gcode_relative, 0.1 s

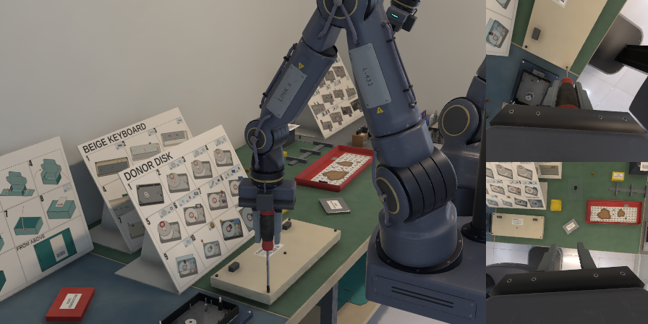R 326 -326 463, 39 5 -92, 15 -99 1, 38. L 353 212 166, 0 0 -100, -93 -37 0, 29. Base. Camera -235 1229 754, 50 -80 -34, -85 -53 -2

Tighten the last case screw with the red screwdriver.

T2 G91 G1 X0.8 Y0.2 Z-0.1 A0.3 B-0.1 C-12.8 S0.0
